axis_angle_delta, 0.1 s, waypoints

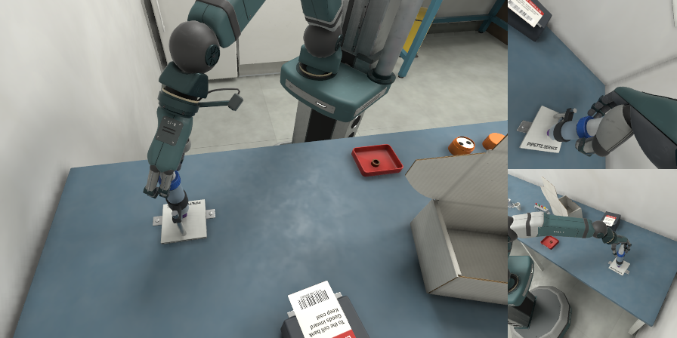R 698 143 158, 13 -23 -96, 85 53 -1, 46, tips 15 16 124, 21 77 125, 4 77 126. Base. Camera 793 480 576, -43 -46 -78, -74 68 0

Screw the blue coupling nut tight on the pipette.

position: -0.2 0.1 0.0; rotation: -0.53 -0.46 0.71 25.6; gripper: 4.4; thumb: 0.0 0.3 0.0; index: 0.0 -0.2 0.0; middle: 0.0 -0.2 0.0
base: 0.0 0.0 0.0
